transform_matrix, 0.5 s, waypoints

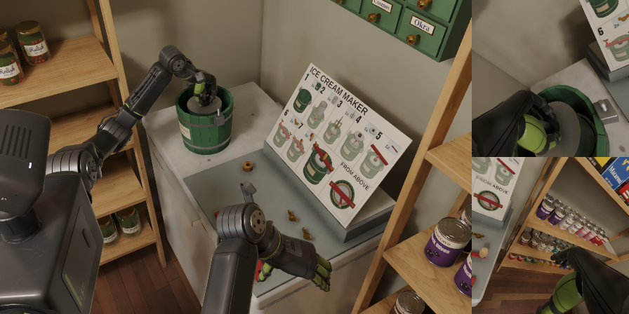R 523 -52 1112, 0 0 -100, 100 0 0, 96, tips 15 -12 123, 21 106 124, 4 106 125, -13 107 122, -28 104 102. L 358 670 1028, 0 0 -100, -76 -65 0, 25, tips 15 -26 124, 21 -63 126, 4 -69 125, -13 -60 121, -28 -63 109. Base. Camera 384 -481 1852, 5 72 -69, 100 -7 0
right matrix: 0.000 1.000 -0.003 0.523 1.000 0.000 -0.002 -0.052 -0.002 -0.003 -1.000 1.112; gripper: 0.096; thumb: 0.015 -0.012 0.123; index: 0.021 0.106 0.124; middle: 0.004 0.106 0.125; ring: -0.013 0.107 0.122; little: -0.028 0.104 0.102
left matrix: 0.651 -0.759 -0.001 0.358 -0.759 -0.651 -0.004 0.670 0.003 0.003 -1.000 1.028; gripper: 0.025; thumb: 0.015 -0.026 0.124; index: 0.021 -0.063 0.126; middle: 0.004 -0.069 0.125; ring: -0.013 -0.060 0.121; little: -0.028 -0.063 0.109
base: 0.000 0.000 0.000

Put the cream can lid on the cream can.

right matrix: 0.000 1.000 -0.003 0.523 1.000 0.000 -0.001 -0.052 -0.001 -0.003 -1.000 1.111
left matrix: 0.641 -0.768 -0.004 0.358 -0.768 -0.641 -0.005 0.670 0.001 0.006 -1.000 1.031; gripper: 0.033; thumb: 0.015 -0.021 0.124; index: 0.021 -0.067 0.126; middle: 0.004 -0.074 0.125; ring: -0.013 -0.065 0.121; little: -0.028 -0.067 0.109
base: 0.000 0.000 -0.001
